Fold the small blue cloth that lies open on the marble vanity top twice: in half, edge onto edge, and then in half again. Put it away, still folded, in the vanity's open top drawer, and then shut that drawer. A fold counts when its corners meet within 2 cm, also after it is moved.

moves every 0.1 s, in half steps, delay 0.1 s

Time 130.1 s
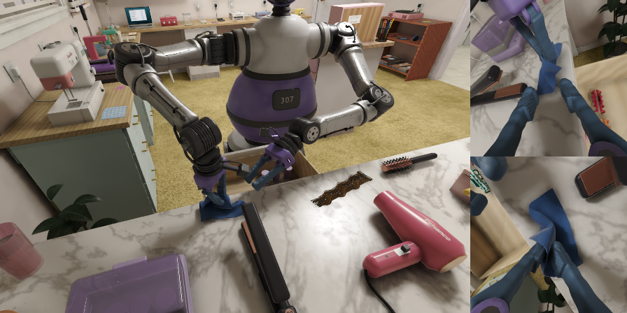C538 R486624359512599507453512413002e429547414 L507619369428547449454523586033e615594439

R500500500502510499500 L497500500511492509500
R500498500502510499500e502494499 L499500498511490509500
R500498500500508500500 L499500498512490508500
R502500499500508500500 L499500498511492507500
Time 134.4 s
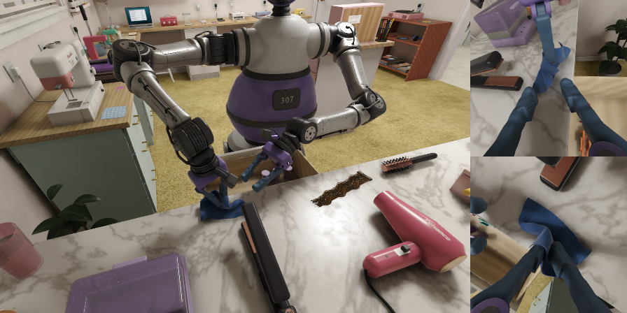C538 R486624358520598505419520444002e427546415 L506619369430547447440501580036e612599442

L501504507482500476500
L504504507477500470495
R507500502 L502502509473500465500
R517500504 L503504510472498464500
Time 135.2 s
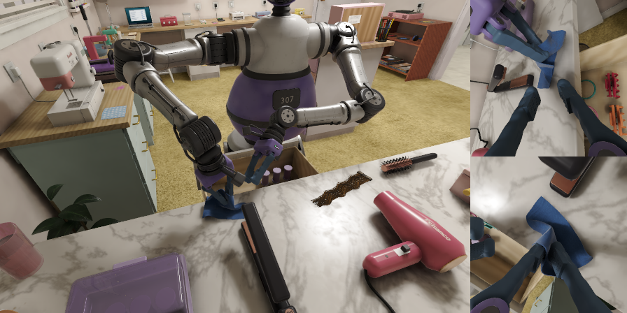C538 R491624359520598505419520444002e429546414 L507620373454552428454555570028e609595439

R517500504 L506504508476498465500e465364456
R518500506 L509504508476498465497e450392474
R519498507 L506504508476498465500e447424490
R518498506 L504502507476500468500e448446497
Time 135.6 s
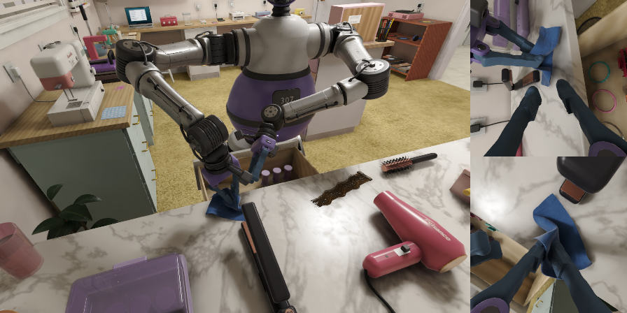C538 R495624361520598505419520444002e430546413 L508621375468547418470577556025e602568430

R518502506 L504502507481500474500e456466501
R518502506 L502502506487500482500e467482501
R513500502 L500500503494500490500
R506500500
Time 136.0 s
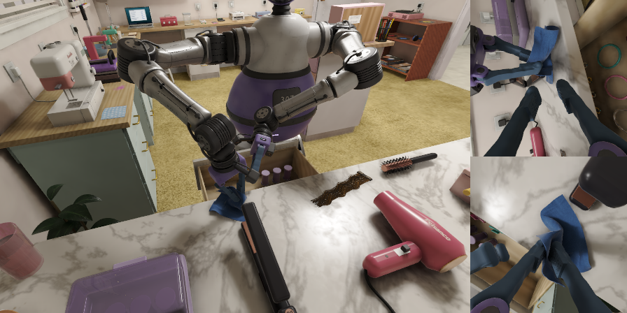C538 R498624362520598505419520444002e432545412 L508621376475540412485588545025e593560430

hold
hold
hold
hold
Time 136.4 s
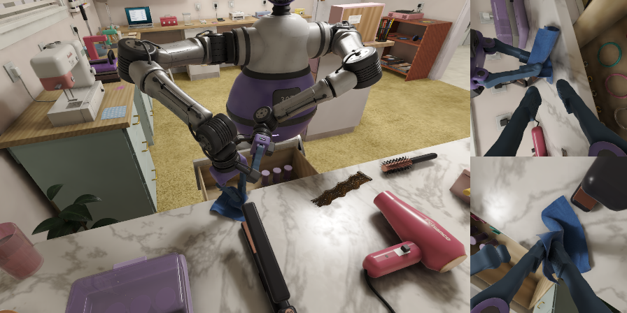C538 R499624362520598505419520444002e433545412 L508621376475541412485588545025e592560430

hold
hold
hold
hold
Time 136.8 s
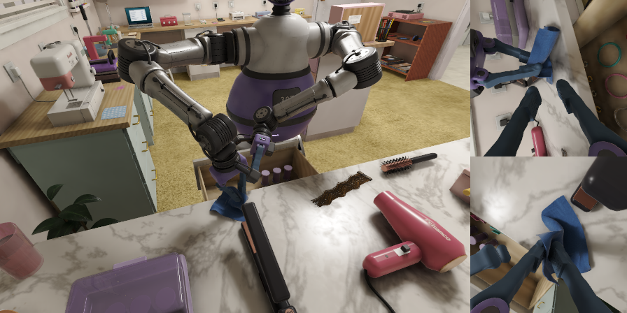C538 R499624362520598505419520444002e433545412 L508621376475541412485588545025e592560430

hold
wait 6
L500502497505498506500
L499502493511498517500
L501502489516500526500
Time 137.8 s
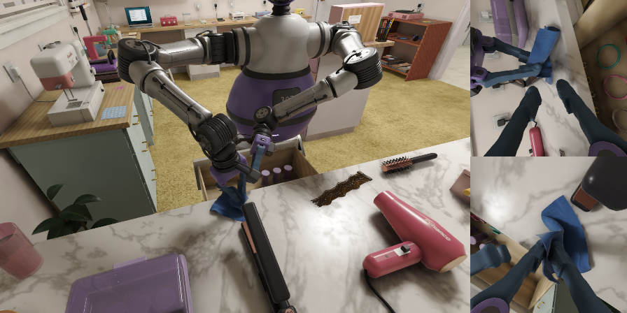C538 R499624362520598505419520444002e433545412 L508621376475542413482586547025e592560430

L501504486521500532497
L501504486525498536500
L500504484527498538500
L501504483525500536500
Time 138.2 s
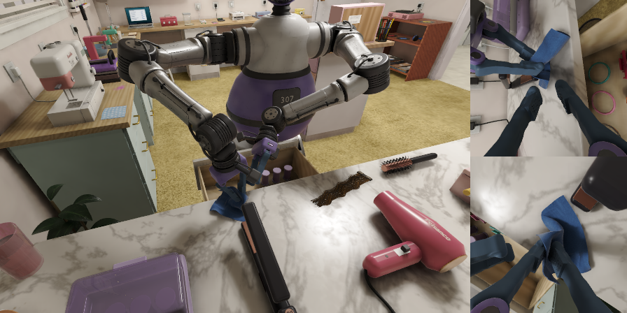C538 R499624362520598505419520444002e433545412 L508622373464549420462570560022e600564429

L501502483524500537500
L501502483525498539500
L499502483527498538500e528522505
L499502483525500536500e522520505
